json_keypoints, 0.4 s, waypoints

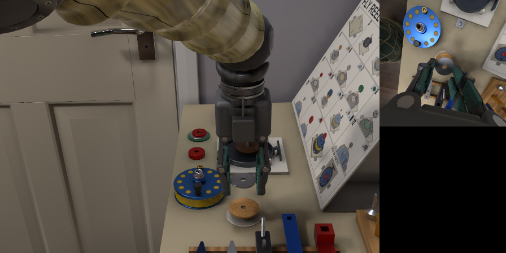R 737 -84 90, 0 0 -100, 95 -30 0, 41. Camera 522 -711 548, 18 86 -48, 97 -24 -6
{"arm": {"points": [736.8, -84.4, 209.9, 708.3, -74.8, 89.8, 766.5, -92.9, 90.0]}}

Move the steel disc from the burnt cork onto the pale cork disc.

{"arm": {"points": [737.9, -84.5, 167.1, 710.4, -76.0, 47.1, 765.8, -92.9, 47.2]}}
